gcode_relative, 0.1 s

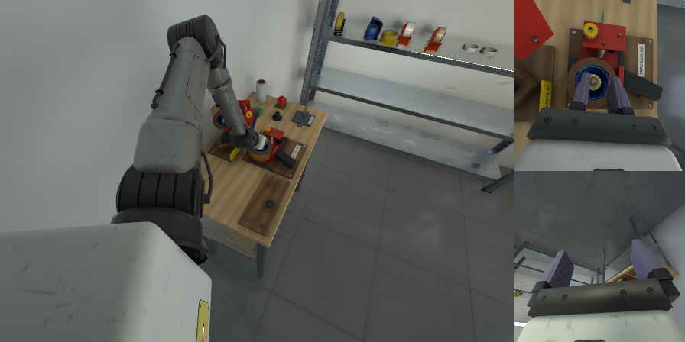R 596 -165 423, 7 10 -99, -98 -16 -8, 94. L 227 712 125, 42 59 -69, 82 -58 0, 30. Base. Head 86 54. Camera 165 73 788, 4 58 -81, 100 -7 0

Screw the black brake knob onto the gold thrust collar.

T2 G91 G1 X2.8 Y-8.8 Z5.1 A-0.9 B0.8 C-3.8 S50.7
